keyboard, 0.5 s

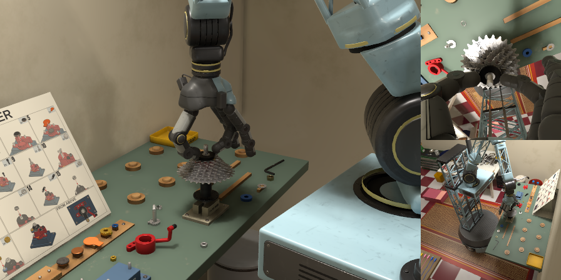R -9 471 1133, 0 100 0, 84 0 54, 31, tips 0 -30 158, 30 96 176, 0 25 161, -30 96 176. Camera 618, 0 36 93, 100 0 0

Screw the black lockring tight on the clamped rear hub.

> r2 q2 x15
